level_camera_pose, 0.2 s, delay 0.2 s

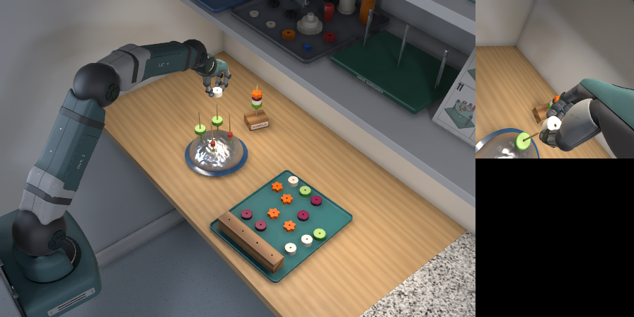R -75 1081 1411, -4 100 5, 61 -2 79, 22, tips 15 28 124, 21 62 125, 4 67 125. Camera 1316, 0 70 72, 100 1 0
R481770603496600505561498579022t500500500i500500500m500500500

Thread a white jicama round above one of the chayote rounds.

R481775603496600506561498579006t500504499i500498499m500497499
